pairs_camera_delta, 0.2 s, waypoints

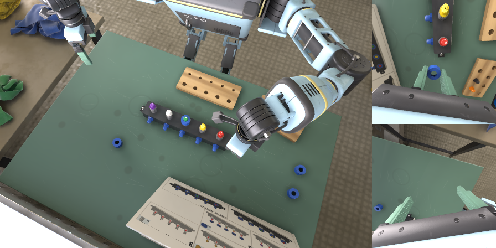R -329 -263 792, 2 37 93, -5 -93 37, 110. L 159 66 694, 2 37 93, 64 -72 27, 30. Base. Camera 1628, -1 -37 -93

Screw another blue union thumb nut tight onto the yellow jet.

R: position x=+0 y=+0 z=+0 rotation rx=+0.0 ry=-0.1 rz=-0.9 | L: position x=-37 y=-30 z=-2 rotation rx=+0.1 ry=-3.3 rz=-8.8 grip=-9 | base forward=+0 left=+0 turn_left=+0.0
